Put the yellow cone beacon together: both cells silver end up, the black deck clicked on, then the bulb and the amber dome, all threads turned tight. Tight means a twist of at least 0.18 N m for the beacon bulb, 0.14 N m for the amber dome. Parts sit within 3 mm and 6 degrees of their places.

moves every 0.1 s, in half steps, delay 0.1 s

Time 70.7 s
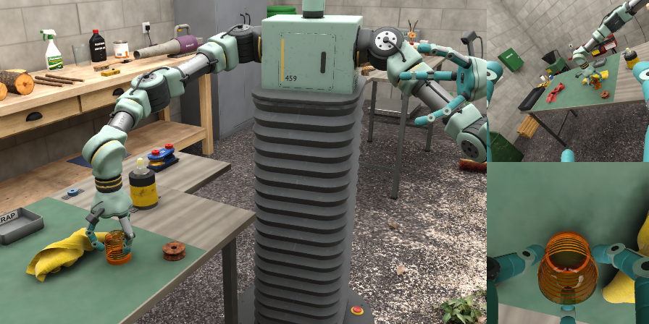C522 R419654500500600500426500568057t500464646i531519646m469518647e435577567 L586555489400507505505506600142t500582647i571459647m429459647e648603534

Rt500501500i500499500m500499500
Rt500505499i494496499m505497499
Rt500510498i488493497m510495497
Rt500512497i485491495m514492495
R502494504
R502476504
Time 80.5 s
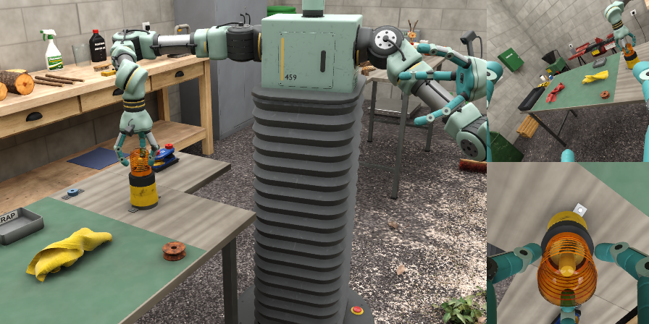C522 R421628573499600500408499540065t500460647i535521647m465520646e406557641 L585555489400507505505506600142t500582647i571459647m429459647e648602534

R501498501501354499500e498492493 Le500498497
R501498501501356499500
R501496501499358499500
R501496501499368499500
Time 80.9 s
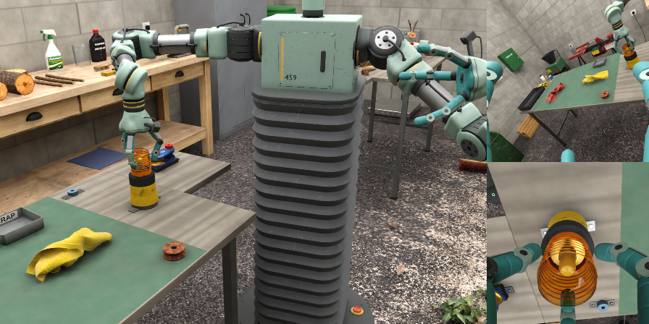C522 R421628573500600500410500457065t500460647i535521647m465520646e406556640 L585555489400507505505506600142t500582647i571459647m429459647e648602534

R500498503500384500500t500504500i497498500m503498500
R500498503500426500500t500505500i496497500m504498500
R500498503500472500500t500505500i496497500m504498500
R501498501500528500500t500505500i496497500m504498500
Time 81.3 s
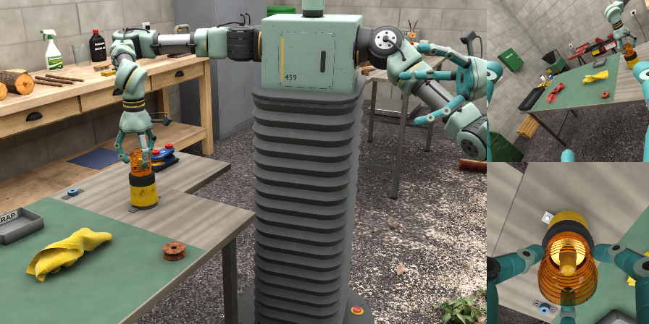C522 R421628573500600500451500413058t500464647i532519647m468519646e406556641 L585555489400507505505506600142t500582647i571459647m429459647e648602534

R501498501500572500500t500501500i496498500m504498500
R501498501500608500500t500501500i499500500m500499500
R501498501500628500500t500505498i494497498m505497498
R501498501500640500500t500510497i489494496m510493496
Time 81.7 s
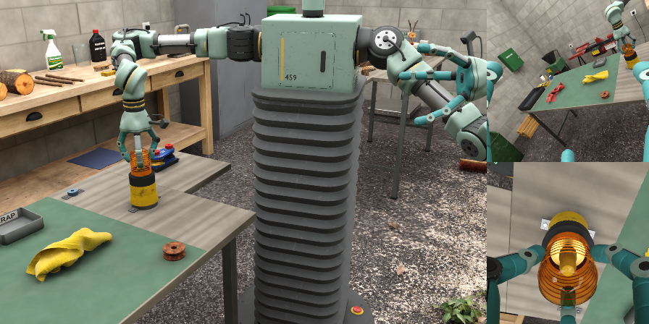C522 R421628573500600500420500440055t500465647i531517647m469518647e406556641 L585555489400507505505506600142t500582647i571459647m429459647e648602534

R501498501501644501500t500513496i486492495m514491495
R500498503500644503500e497498494
R501496501500644503500
R501496501499644501500
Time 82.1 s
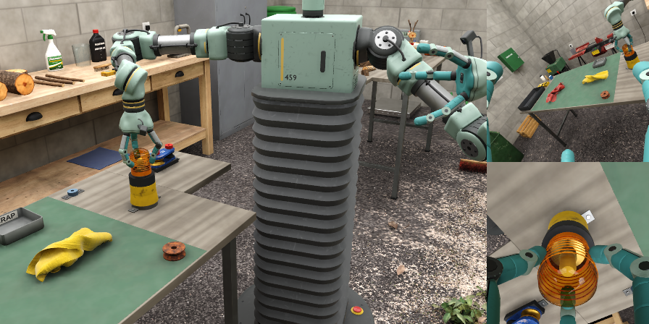C522 R421628573500600501402500519052t500466646i530516646m470517646e406557641 L585555489400507505505506600142t500582647i571459647m429459647e648602534

R500498503500644500500
R500498503500644500500
R500496503500644500500
R501496501500644500500
